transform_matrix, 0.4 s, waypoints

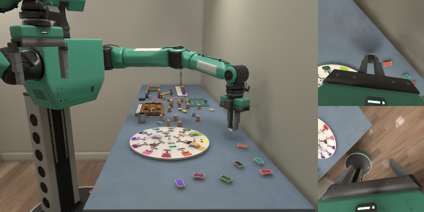R 451 -363 310, 0 0 -100, 0 -100 0, 110. L 789 209 61, 0 1 -100, 91 -42 0, 19. Base. Camera 1021 -722 387, -51 82 -25, 85 53 -1
right matrix: 1.000 0.000 -0.002 0.451 0.000 -1.000 0.002 -0.363 -0.002 -0.002 -1.000 0.310; gripper: 0.110
left matrix: 0.424 0.906 0.005 0.789 0.906 -0.424 0.007 0.209 0.008 0.002 -1.000 0.061; gripper: 0.019
base: 0.000 0.000 0.000

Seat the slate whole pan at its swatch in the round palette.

right matrix: 1.000 0.000 -0.001 0.451 0.000 -1.000 0.001 -0.363 -0.001 -0.001 -1.000 0.309
left matrix: 0.797 0.604 -0.001 0.731 0.604 -0.797 0.002 0.181 0.000 -0.002 -1.000 0.081; gripper: 0.013
